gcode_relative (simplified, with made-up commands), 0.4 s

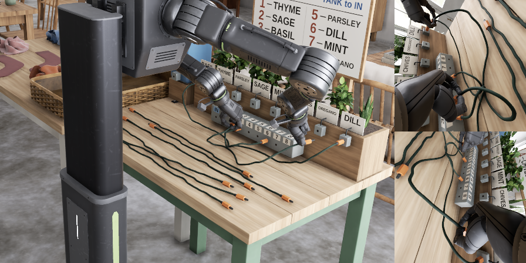R 465 -276 115, 27 -38 -89, 57 80 -17, 0, tips 13 33 90, 16 46 91, 5 38 52, -8 36 47, -18 35 43. L 438 12 82, 28 37 -88, -52 84 18, 0, tips 14 -32 90, 16 -46 91, 6 -38 52, -9 -36 47, -18 -35 43. Base. Camera -832 -1236 826, 61 68 -39, 75 -65 4

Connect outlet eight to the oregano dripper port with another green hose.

T1 G91 G1 X6.5 Y15.4 Z8.4 A-1.3 B2.8 C15.3 S0.0
T1 M100 (thumb) -1.5 -7.6 6.6
T1 M100 (index) -1.4 6.1 6.2
T1 M100 (ring) -1.0 0.9 -0.7
T1 M100 (little) -0.3 -0.1 -1.1
T2 G91 G1 X2.3 Y-93.1 Z-8.7 A1.4 B2.4 C-15.4 S0.0
T2 M100 (thumb) 1.1 -3.6 -3.6
T2 M100 (index) 1.1 3.4 -3.5
